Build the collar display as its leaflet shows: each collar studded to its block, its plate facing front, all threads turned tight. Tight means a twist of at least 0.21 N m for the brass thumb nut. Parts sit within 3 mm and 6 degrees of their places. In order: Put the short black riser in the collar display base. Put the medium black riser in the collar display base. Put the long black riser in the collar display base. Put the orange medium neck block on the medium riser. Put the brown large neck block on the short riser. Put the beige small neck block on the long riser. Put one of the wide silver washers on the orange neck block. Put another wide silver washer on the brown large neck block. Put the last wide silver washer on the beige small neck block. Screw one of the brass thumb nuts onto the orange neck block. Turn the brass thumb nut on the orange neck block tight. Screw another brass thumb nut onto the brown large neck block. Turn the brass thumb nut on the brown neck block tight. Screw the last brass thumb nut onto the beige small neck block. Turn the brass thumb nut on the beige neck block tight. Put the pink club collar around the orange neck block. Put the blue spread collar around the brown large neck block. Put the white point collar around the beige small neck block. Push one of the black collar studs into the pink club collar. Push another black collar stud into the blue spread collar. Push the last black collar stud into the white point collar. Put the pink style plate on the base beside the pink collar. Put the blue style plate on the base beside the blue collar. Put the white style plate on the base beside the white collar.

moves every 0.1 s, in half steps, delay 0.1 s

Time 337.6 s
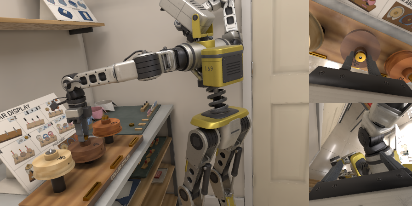C514 R577514597561564455524430433110e610452614 L427579464500600500512500599038e496515445

L500500500500412500500e498504500
L500500500500394500500
L500502500500390500500
L500502500500390500500
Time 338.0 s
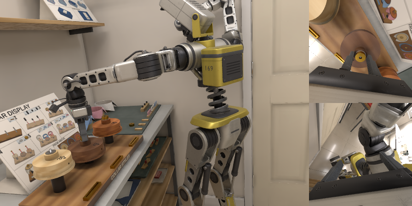C514 R577514597561564455524430433110e610452614 L427579464500600500449500586038e496515445

L500500500500390500500e500500500
L500498500500390500500
L500500500500390500500
L500500500500390498500e500500500
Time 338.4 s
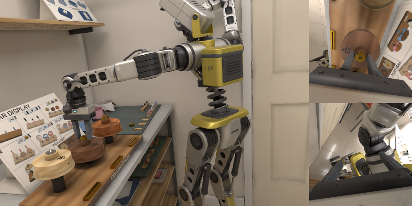C514 R577514597562564455524430433110e610452614 L427579464500600500402500520038e496514445

L500500500500390498500
L500500500500390500500
L500500500500390500500
L500500500500390500500e500498500
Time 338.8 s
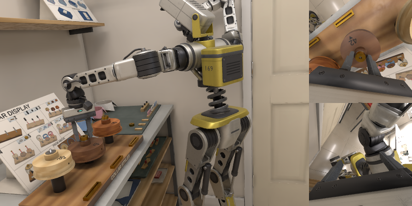C514 R577514597562564455524430433110e610452614 L427579464500600500419500441038e496513445

L500500500500390500500
L500500500500390500500
L500500500500390500500e500500500
L500500500500390500500
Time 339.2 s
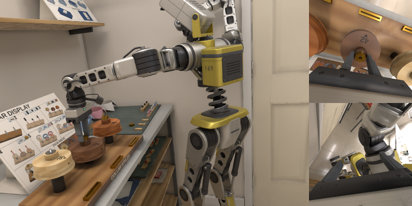C514 R577514597561564455524430433110e610452614 L427579464500600500490500400038e496512446

L500500500500390500500
L500500500500390500500
L500500500500390500500e500498500
L500500500500390500500
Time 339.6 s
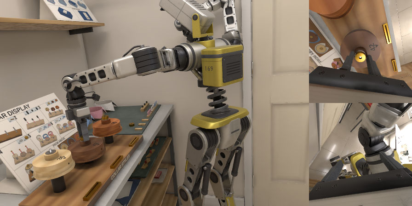C514 R577514597561564455524430433110e610452614 L427579464500600500567500426038e496510446

L500500500500390500500
L500500500500390500500
L500500500500390500500e502496500
L500500500500390500500
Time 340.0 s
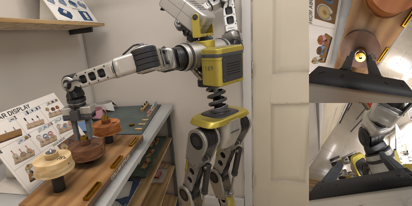C514 R577514597561564455524430433110e610452614 L427579464500600500600500500038e495509446

L500500500500390500500
L500500500500390500500
L500500502500398500500e498492502
L500500500500436500500
